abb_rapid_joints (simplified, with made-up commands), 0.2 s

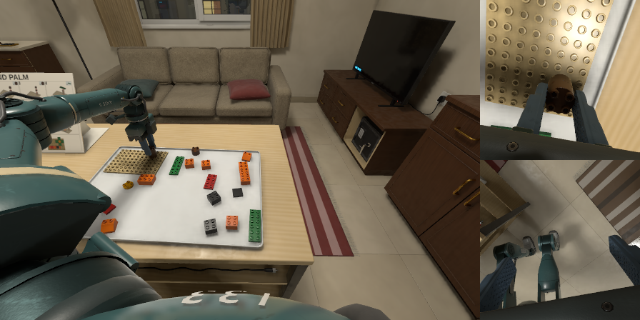R joints -21 134 30 112 -51 77 -143, 390 -280 273, 0 0 -100, 0 -100 0, 110. L joints 82 75 -96 59 -84 77 -81, 421 629 47, 1 0 -100, 90 44 1, 30. Torso joints 356. Base. Head 31 41. Camera 100 42 492, 65 39 -66, 51 -86 0
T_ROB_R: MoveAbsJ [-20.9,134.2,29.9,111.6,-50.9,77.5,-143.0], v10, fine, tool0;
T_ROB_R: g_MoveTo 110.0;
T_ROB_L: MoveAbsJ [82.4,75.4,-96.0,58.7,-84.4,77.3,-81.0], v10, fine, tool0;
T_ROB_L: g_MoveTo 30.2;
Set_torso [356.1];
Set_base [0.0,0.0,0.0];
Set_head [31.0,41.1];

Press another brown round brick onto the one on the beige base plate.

T_ROB_R: MoveAbsJ [-20.8,134.2,30.0,111.6,-50.9,77.6,-143.1], v10, fine, tool0;
T_ROB_L: MoveAbsJ [82.3,75.4,-95.9,58.8,-84.4,77.6,-80.9], v20, fine, tool0;
T_ROB_L: g_MoveTo 45.2;
Set_base [-0.1,0.0,0.0];
Set_head [30.9,41.1];
